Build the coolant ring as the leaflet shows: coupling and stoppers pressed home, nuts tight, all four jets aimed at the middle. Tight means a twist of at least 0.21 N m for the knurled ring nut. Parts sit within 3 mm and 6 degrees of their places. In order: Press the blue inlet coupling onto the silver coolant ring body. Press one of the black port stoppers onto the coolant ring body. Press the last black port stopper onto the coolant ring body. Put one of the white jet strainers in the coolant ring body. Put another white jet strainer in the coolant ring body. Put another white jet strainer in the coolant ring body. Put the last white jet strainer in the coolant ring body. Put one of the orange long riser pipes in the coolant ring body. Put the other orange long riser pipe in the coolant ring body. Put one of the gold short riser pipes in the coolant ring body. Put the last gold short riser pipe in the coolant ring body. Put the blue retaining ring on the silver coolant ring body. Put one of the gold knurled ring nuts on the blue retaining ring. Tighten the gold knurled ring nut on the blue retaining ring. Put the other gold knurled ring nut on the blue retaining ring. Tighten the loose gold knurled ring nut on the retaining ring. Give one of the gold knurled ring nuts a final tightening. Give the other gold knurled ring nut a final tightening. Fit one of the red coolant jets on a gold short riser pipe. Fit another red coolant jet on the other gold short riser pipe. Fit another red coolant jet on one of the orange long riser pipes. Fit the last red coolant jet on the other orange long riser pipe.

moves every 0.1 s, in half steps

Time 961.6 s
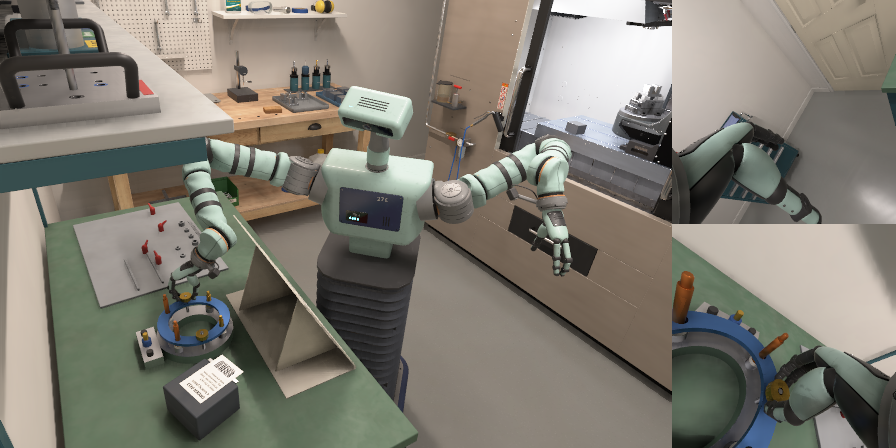C529 R408698493500600500401500490026t512521604i520559605m504560606e408618555 L628642471500600500480500598080t513510603i518411604m503410605e656608561

R500500504500416500500t500498500i500502500m500502500
R500498504500406500500t499495500i500504500m500504500
R500496504499402498500t500494500i500505500m501505499
R500496504499400498500t500496500i500503500m501503499
R499496503497404499500m501501500
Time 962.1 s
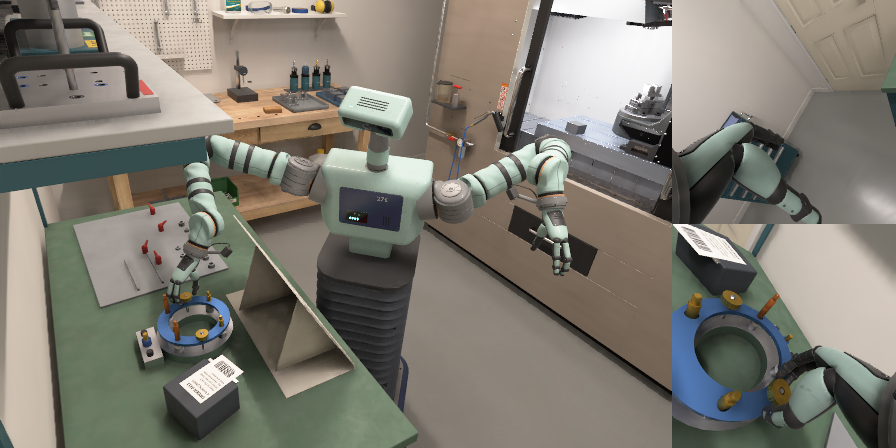C529 R408698494500600501446501416036t512515604i520564605m505564605e404622577 L627642472500600500480500598080t513510603i518411604m503410605e656608561

R497498504497412499500
R499496503499420498500
R498496501499424498500
R498496501499428498500
R498496501499428498500
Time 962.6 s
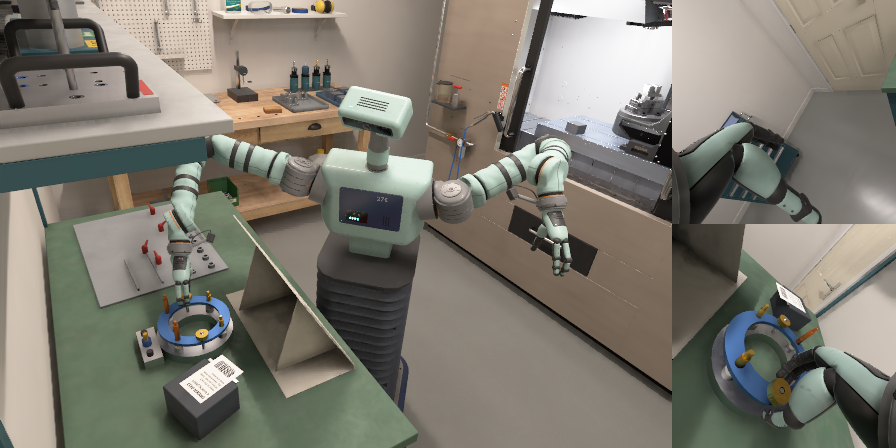C529 R408698494500600501518501402036t512515604i520564605m505564605e404623582 L627642471500600500480500598080t513510603i518411604m503410605e656608561

R498496501499420498500
R500496500499410498500
R502496499497420499500
R502496499499440498500
R501496502499466498500
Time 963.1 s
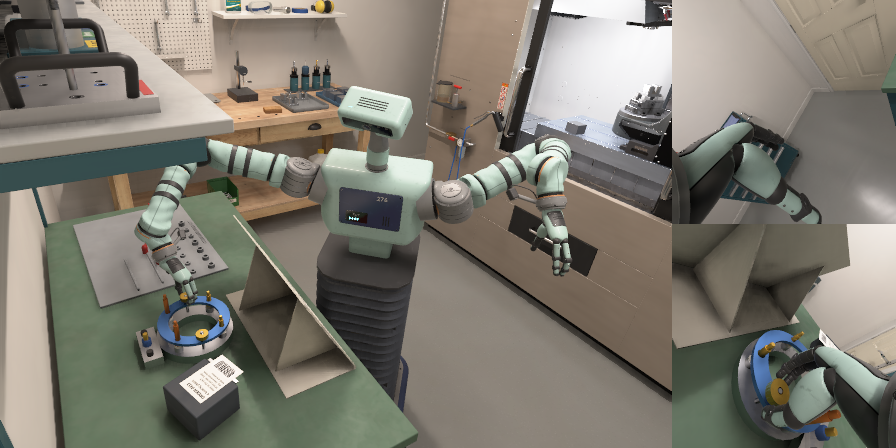C529 R407698493500600500575500434036t512515604i520564605m505564605e403625572 L627642471500600500480500598080t513510603i518411604m503410605e656608561

R501498502500488500500
hold
R502496504
Rt501501500m500498500
Rt501505500i500496500m500495500
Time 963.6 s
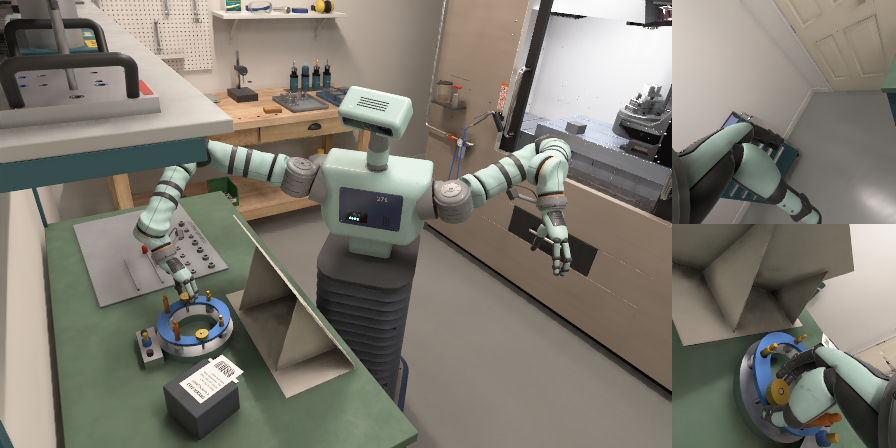C529 R407698494500600500577500436035t512515604i520564605m505563605e403625571 L627642472500600500480500598080t513510603i518411604m503410605e656608561

Rm500495500
Rt500505500i500496500m500495500
Rt500504500i500496500m500494500
Rt500504500m500499499
R501498502500502500500t500499500i500496500m500500499
R501498502500532500500t500502499i499500500m500497499
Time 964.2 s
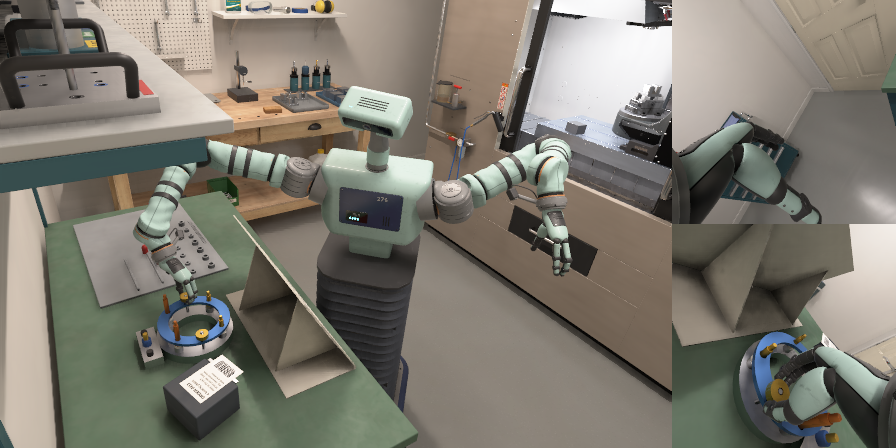C529 R407698493500600500576500436026t513520605i520558605m505559605e403625571 L627642471500600500480500598080t513510603i518411604m503410605e656608561

R499498503500576500500t500510497i499497499m500493498
R500498504500590500500t501516496i499495499m500491498
R502496504500584500500t502517496i499492498m499490497
R502496504500576500500t503518495i499491498m499489496
R504496503498574501500t503518495i499490498m499488496
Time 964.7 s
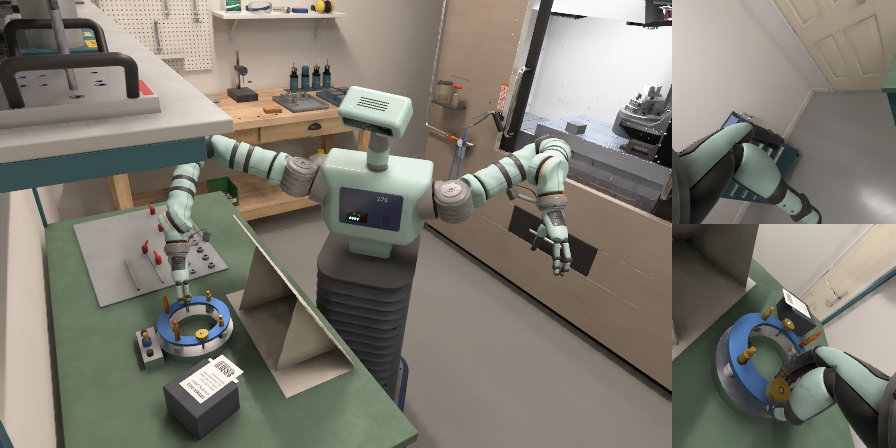C529 R407698494500600501514501401023t512523604i520558605m505558605e404623582 L627642472500600500480500598080t513510603i518411604m503410605e656608561

R503496501498574501500
R503496501500576500500
R503496501500588500500
R503496501498602501500
R503496501499608503500
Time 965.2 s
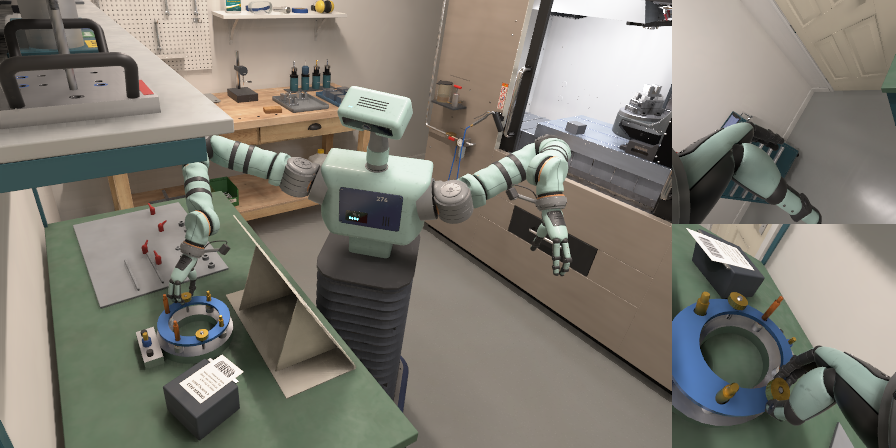C529 R408698494502600500438501422023t512522604i520558605m505557605e404623578 L627642472500600500480500598080t513510603i518411604m503410605e656608561

R502496499499608503500
R502496499501608502500e511494399
R502496499501606502500
R502496499502584504500t503519494
R502496499504560503500
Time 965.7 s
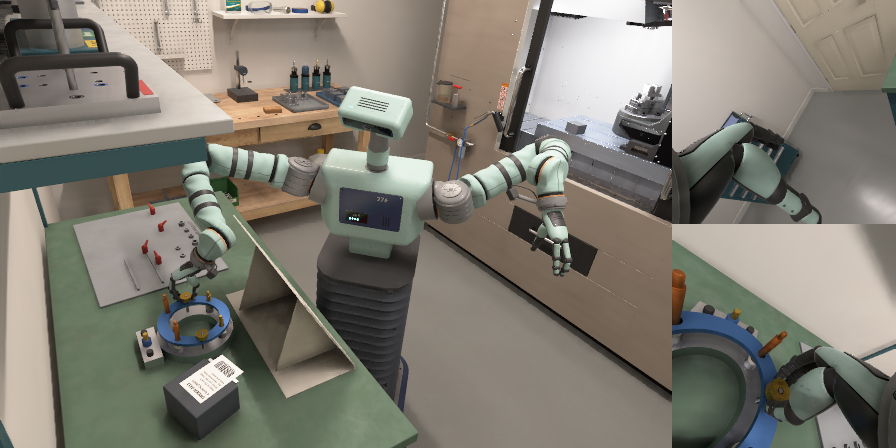C529 R408698493501600499400501506023t512522604i520557605m505557605e406622555 L627642471500600500480500598080t513510603i518411604m503410605e656608561

R500496500503534501500
hold
hold
hold
R501496502500498500500t504515496i499493498m500491497
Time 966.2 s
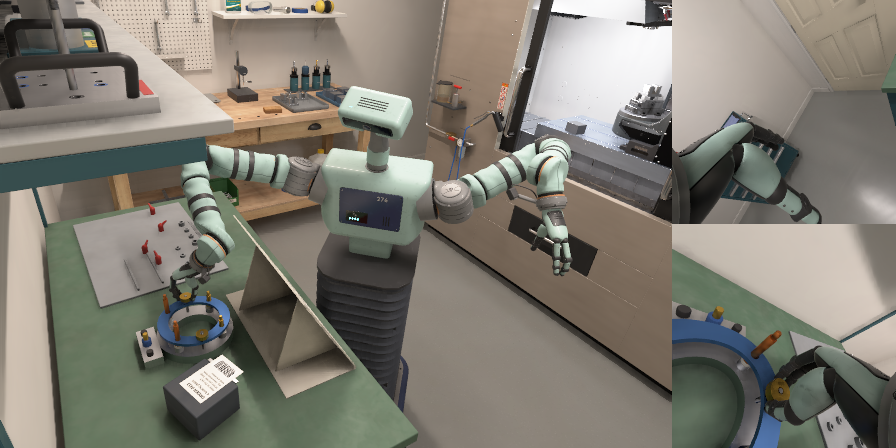C529 R408698493500600500402500520023t512522604i520557605m505557606e408622551 L627642472500600500480500598080t513510603i518411604m503410605e656608561

R501496502500492500500t501506499i500497499m500497499
R502496499500482500500t500499500i500501500m500501500
R502494499500470500500t499499500i500501500m500501500
R501496502500440500500t499498500i500502500m500502500
R502498504498412501500t500498500i500502500m500502500
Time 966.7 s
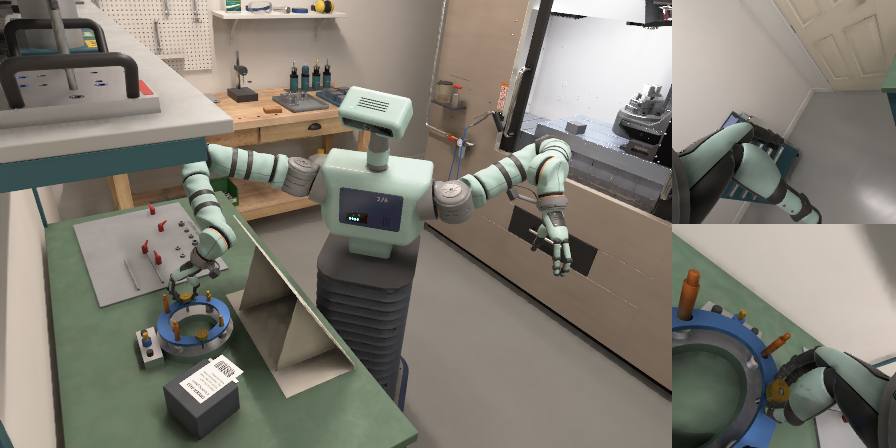C529 R408698493500600500401500483028t512520605i520560605m505560606e406623558 L628642471500600500480500598080t513510603i518411604m503410605e656608561

R502496504497400499500t500495500i500505500m500505500
R500496504499396498500i500504500m500505499
R500496504500396500500m500503499
R499498503499398498500t501498500
R499498503499406498500
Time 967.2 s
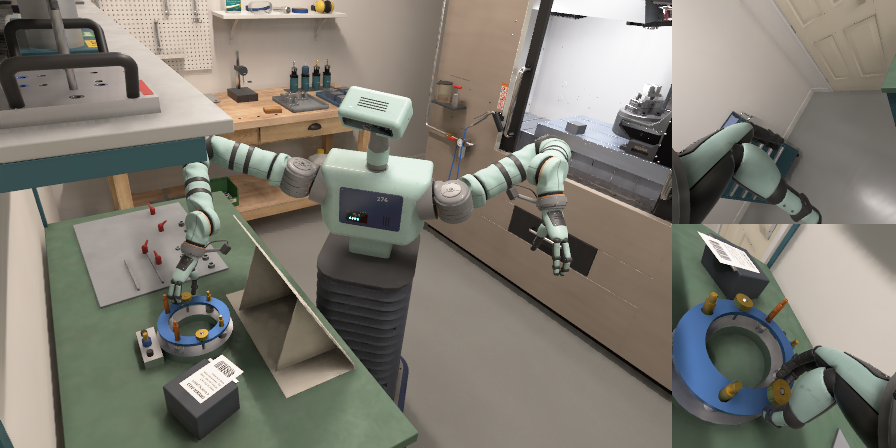C529 R408698493500600502458501409036t512515604i520564605m505564605e404624579 L627642472500600500480500598080t513510603i518411604m503410605e656608561

R497496504497416499500m501499500
R497496504498422496500
R498496501499426498500
R498496501497428499500
R498498501499420498500
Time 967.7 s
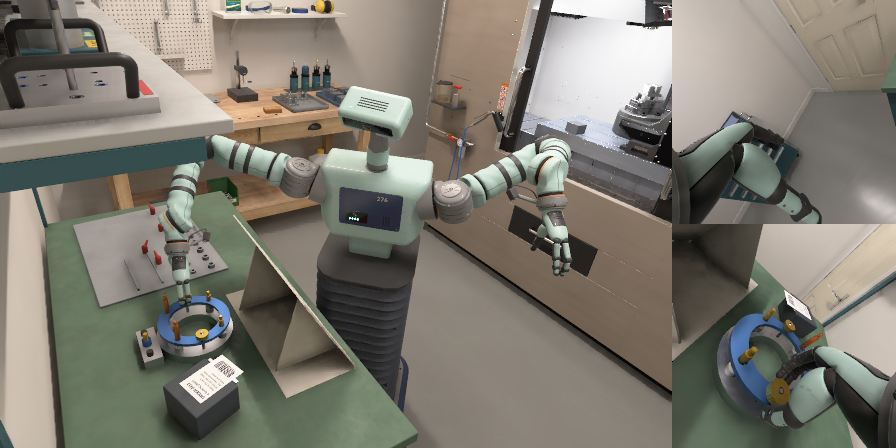C529 R407698494499600501530501404036t513515605i520564605m506563605e404624582 L627642472500600500480500598080t513510603i518411604m503410605e656608561

R498498501499408498500e495506448
R502494499499410498500
R504494498499426498500
R502498499500440500500e492538464
R501496502500444500500e488560474
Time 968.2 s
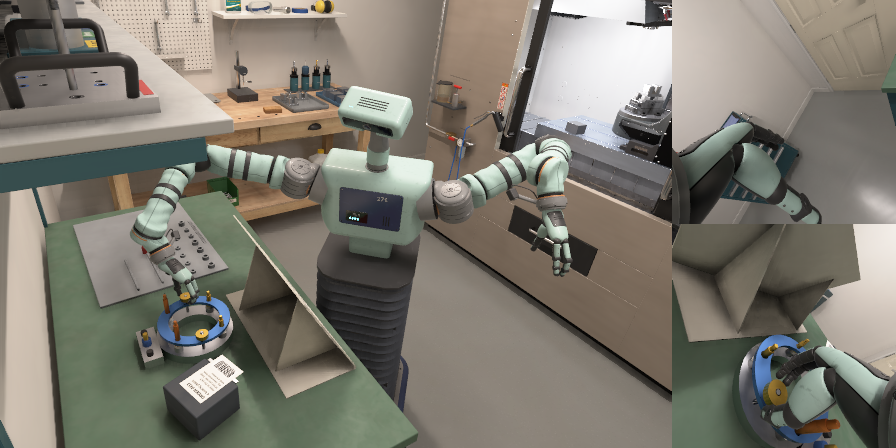C529 R408698493500600500585500448036t513515605i520564605m506563605e403628570 L627642471500600500480500598080t513510603i518411604m503410605e656608561

R500498504502430499500e491578462 Le500500496
R501496502500412500500e497598440
R500500500500418500500e506594440
R499500498501440502500e513584448
R500498500501466502500e512558467
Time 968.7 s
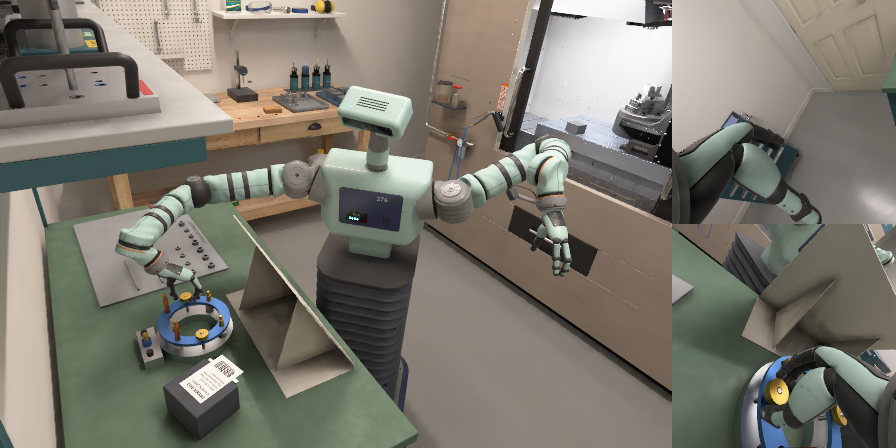C529 R407698493501600499599499511036t513515605i520564605m506563605e403651558 L627642471500600500480500598080t513510603i518411604m503410605e656608561

R502498504501486502500
hold
R503496501501500502500
Rt500501500i500498500m500499500
R500496500t500505500i500495500m500495500
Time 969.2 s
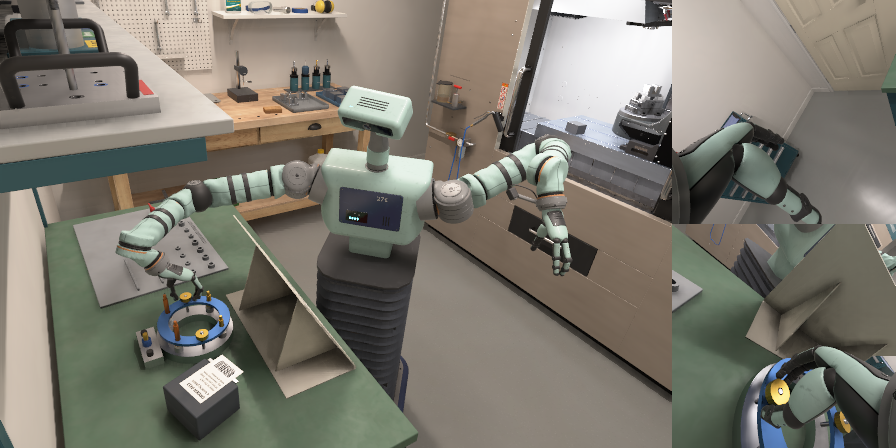C529 R407698493500600500599500515035t513515605i520563605m506563605e403654556 L627642472500600500480500598080t513510603i518411604m503410605e656608561

Ri500495500
Rt500505500i500495500m500495500
Rt500504500i500494500m500495500
Rt500504500i500494500m499500500
Rt500502500i500498500m500499500
Rt501509497i499496498m499495498
Rt501515496i498493498m500492498
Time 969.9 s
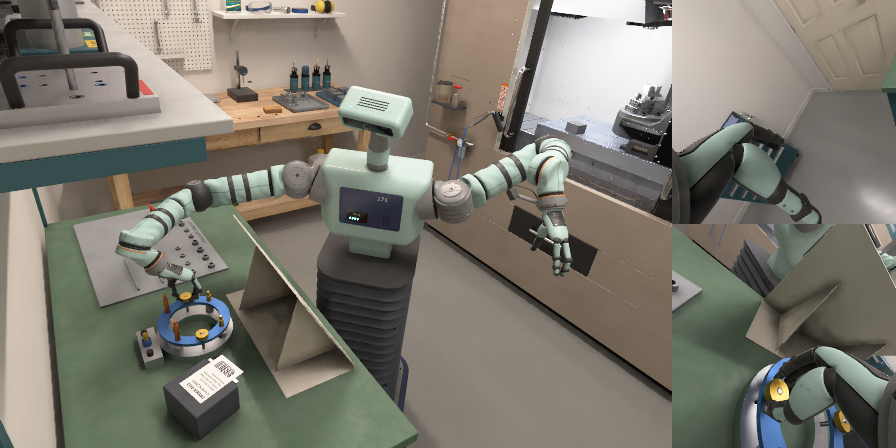C529 R407698493500600500599500514024t513521604i520557605m505558605e403654556 L627642472500600500480500598080t513510603i518411604m503410605e656608561

Rt501514496m500493497
R501496502500502500500t501514497i499492498m500492498
R502496504500532500500i499491498
R502498504500574500500t501514496
R502498504500596500500t501516496m500492497
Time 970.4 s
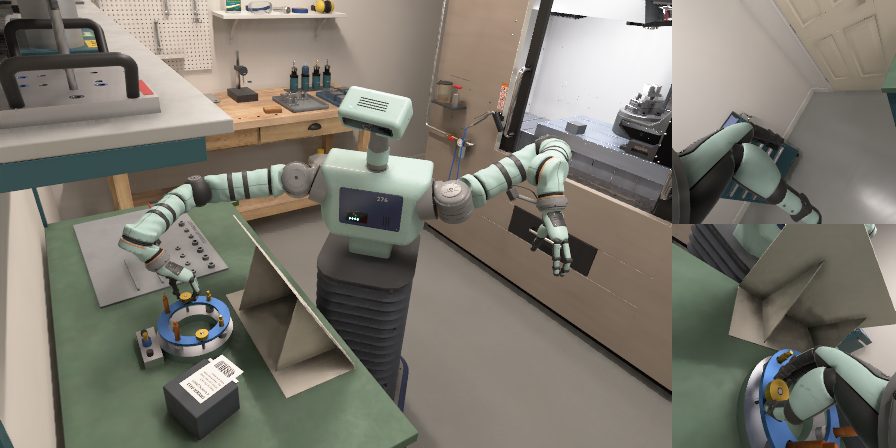C529 R407698493500600501597500478023t512521604i520556605m505557605e402653563 L627642471500600500480500598080t513510603i518411604m503410605e656608561

R500496504500602500500t502518495i499491498m500492497
R501498502500604500500t503520493i498490497m500491496
R501498502500604500500t504520494m499490496
R501498502497604499500
R501498502498602501500
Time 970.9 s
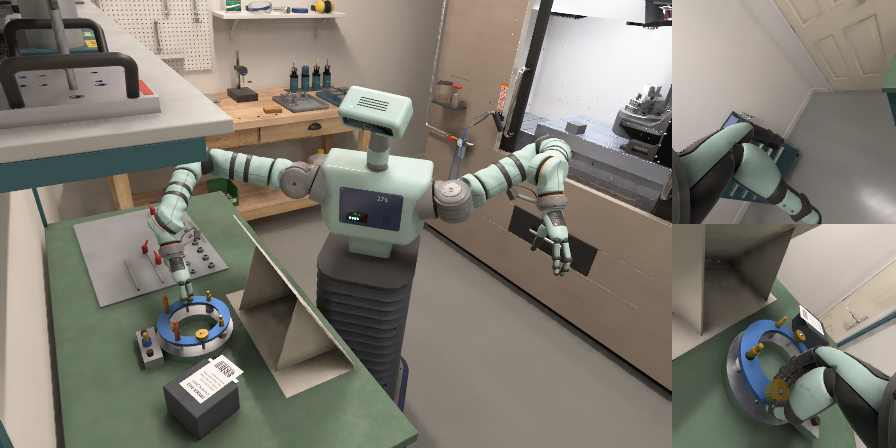C529 R407698493500600501535501406022t512522604i520557606m505557605e401637583 L628642472500600500480500598080t513510603i518411604m503410605e656608561

R502498504500594500500
R504498503499588498500
R504498503499586498500
R504498503498592501500
R501498502498600501500
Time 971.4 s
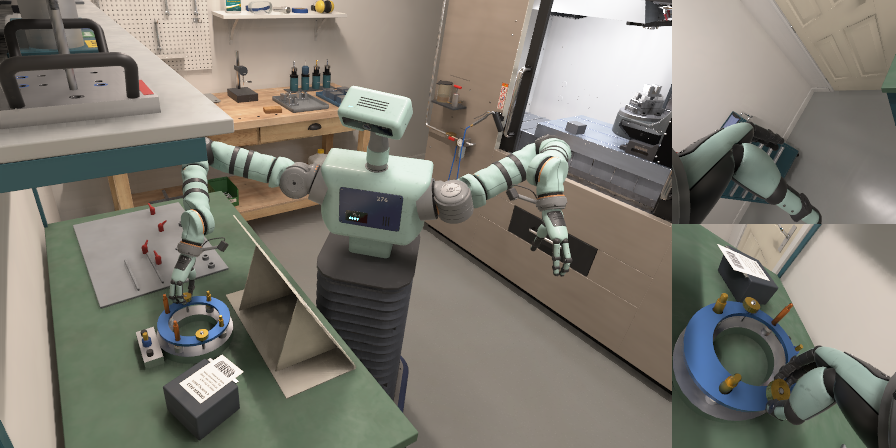C529 R408698493502600501451501413022t512523604i520557605m505558605e403630584 L627642471500600500480500598080t513510603i518411604m503410605e656608561

R500498500498606501500
R502498499499606503500
R502498499501604502500
R502498499501598502500
R502496499501578502500
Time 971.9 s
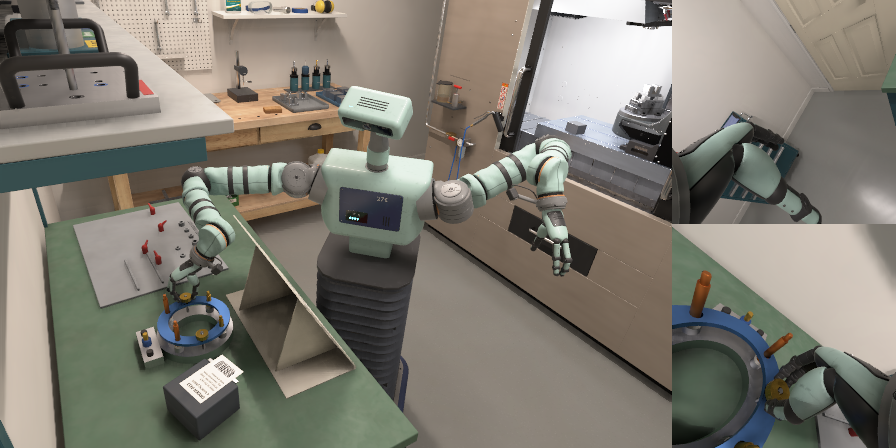C529 R408698493501600499401501489022t512523604i520557605m505557605e401648567 L627642471500600500480500598080t513510603i518411604m503410605e656608561

R502496499501552502500
R501496502501526502500
hold
hold
R501496502500498500500t502513496i499492498m500493498
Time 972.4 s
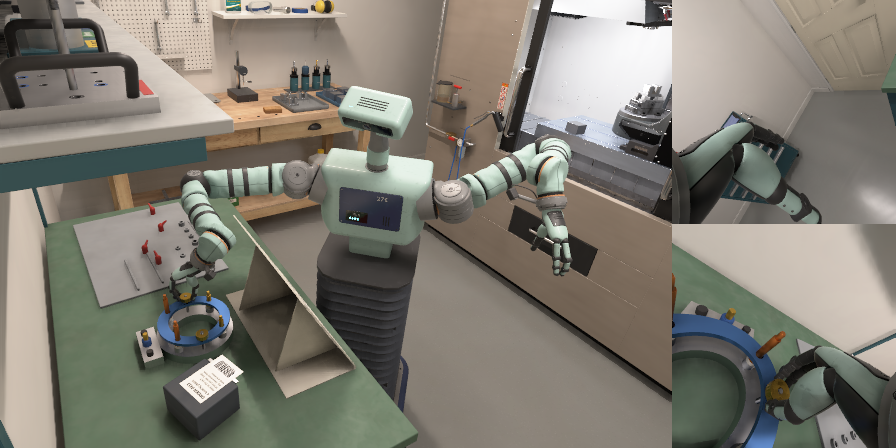C529 R408698493501600499400501506022t512523604i520557605m504557605e402648561 L627642472500600500480500598080t513510603i518411604m503410605e656608561

R501496502500494500500t501504499i500498499m500498499
R503496501500484500500t500499500i500501500m500501500
R503496501500470500500t500499500i500502500
R501498502500440500500t500498500i500502500m500502500
R501498502500412500500t500498500i500502500m500502500
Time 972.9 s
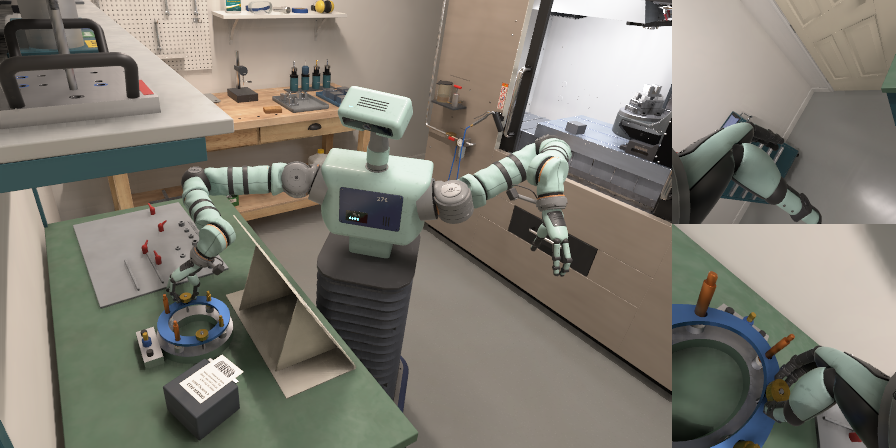C529 R408698493501600500404501471027t513520605i520560605m504560605e401648567 L627642471500600500480500598080t513510603i518411604m503410605e656608561

R500496504498400501500t500494500i500505500m500506500
R500496504497396499500i500504500m501505500
R502496504499396498500t500496500m501502500
R501496502499398498500
R498496501497406499500
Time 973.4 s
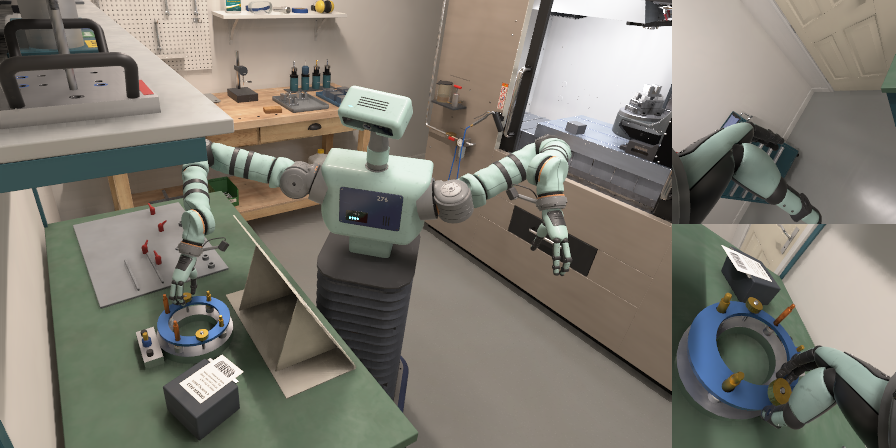C529 R408698494501600501470502405037t512515605i520564606m505564605e402632584 L627642472500600500480500598080t513510603i518411604m503410605e656608561

R498496501497414499500
R496496502499418498500
R496496500499416498500
R498496501496410497500
R501496502499402498500
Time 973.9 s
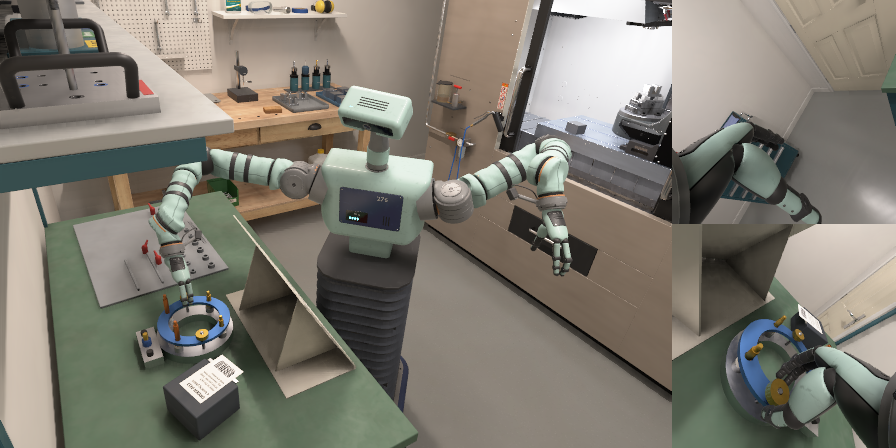C529 R407698494500600500551500414037t512515605i520564606m505564605e401637584 L627642472500600500480500598080t513510603i518411604m503410605e656608561

R501496502499398498500
R500498500499398498500
R502498499500404500500
R504496500501426502500
R503496501501450502500
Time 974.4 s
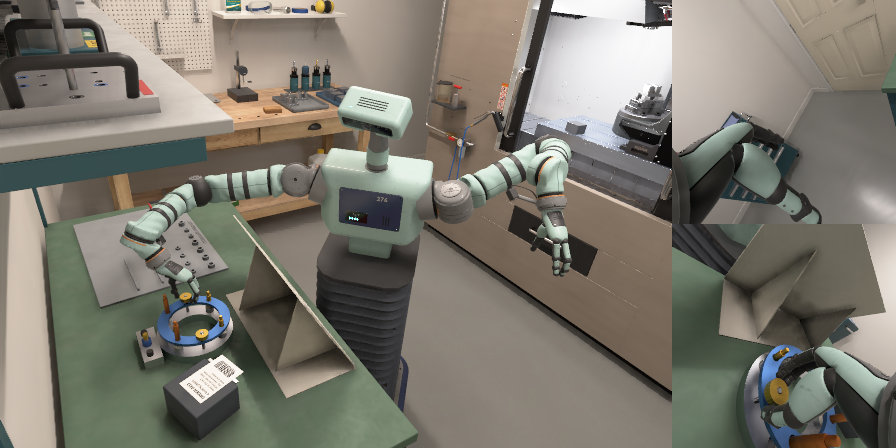C529 R407698493501600499598499479037t512515605i520564606m505564605e401655567 L627642471500600500480500598080t513510603i518411604m503410605e656608561

R502496504503476501500
hold
R501498502501500502500
R501498502
hold
Rt500505500i500495500m500496500
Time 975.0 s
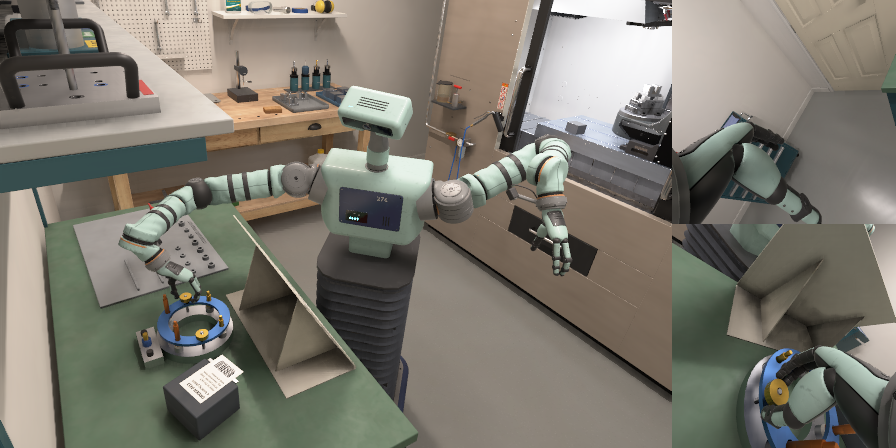C529 R407698493500600500599500485037t512515605i520564606m505564605e402656563 L627642472500600500480500598080t513510603i518411604m503410605e656608561

Rt500506500i500494500m500495500
Rm500495500
Rt500505500i500494500m500495500
Rt500499500i500494500m500495500
Rt500499500i500499500m500495500
Rt501507499i499496499m500498499
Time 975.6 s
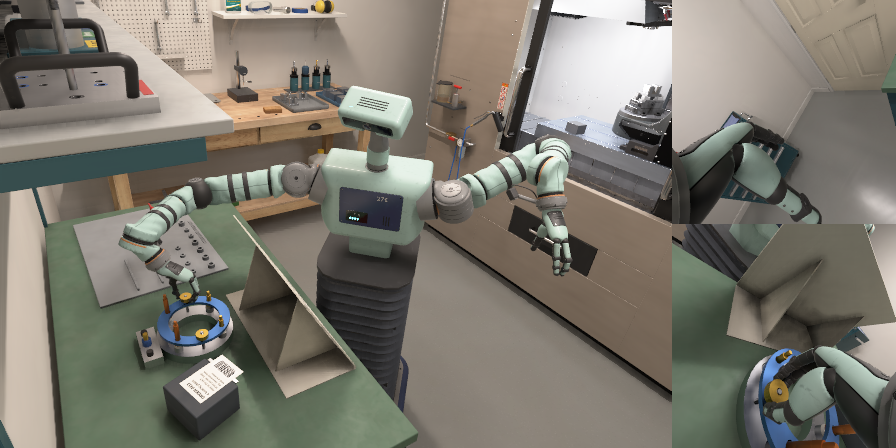C529 R408698493500600500599500485026t512518605i521557606m505556606e402656563 L628642472500600500480500598080t513510603i518411604m503410605e656608561

Rt502516496i499493497m500495497
Rt502523493i498490497m500492496
Ri498490497
R501496502500512500500i498489497m500491497
R501496502500552500500e491480543
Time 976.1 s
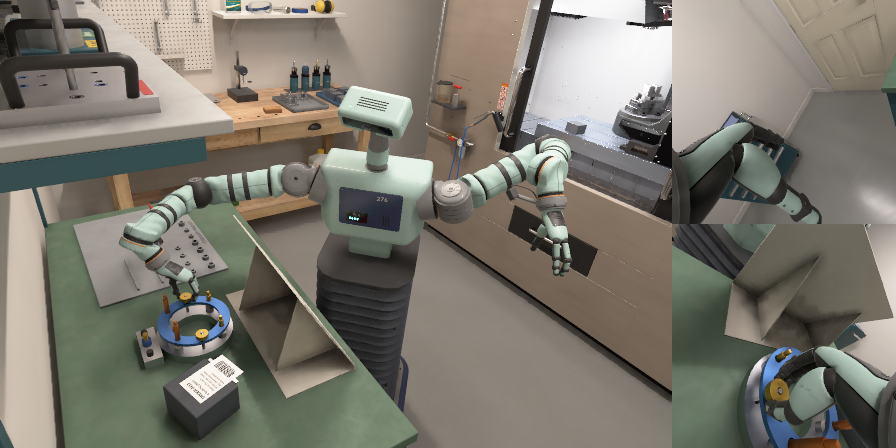C529 R407698493500600500597500476023t512522604i520557605m506556605e402655564 L627642471500600500480500598080t513510603i518411604m503410605e656608561

R502496504500588500500t503520494
R502496504500602500500
R502496504500602500500
R501498502498602501500
R501498502498600501500
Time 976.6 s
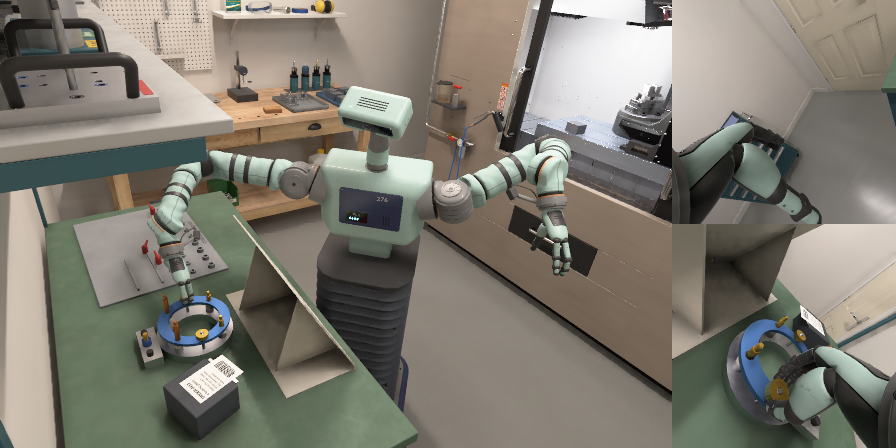C529 R407698493500600501536501407022t512522604i521557605m506557605e401638583 L627642472500600500480500598080t513510603i518411604m503410605e656608561

R502498504499592498500
R504498503499586498500
R504498503500584500500
R504498503500586500500
R503498501498594501500t505519494m499489496
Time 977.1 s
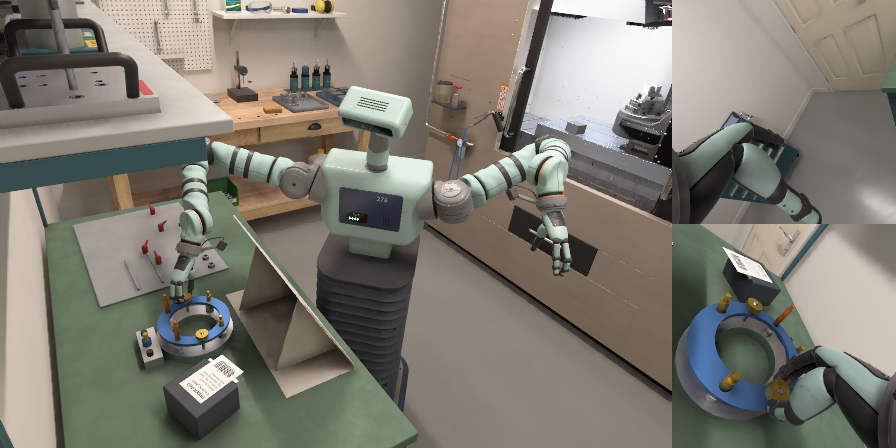C529 R408698493502600501455502411022t511522604i521557605m506557605e403630584 L627642471500600500480500598080t513510603i518411604m503410605e656608561

R503498501498600501500
R503498501498602501500
R503498501501604502500
R504496498501592502500
R504496498501568502500
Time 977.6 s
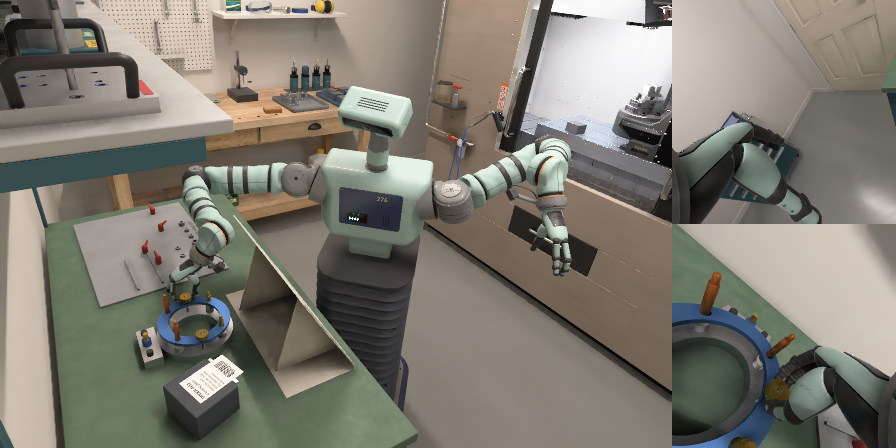C529 R408698493502600499402501480022t513522604i520557605m505556605e401648569 L627642471500600500480500598080t513510603i518411604m503410605e656608561

R502496499501544502500
R502496499501520502500
hold
hold
R503496501500498500500t502516495i499491497m500492497
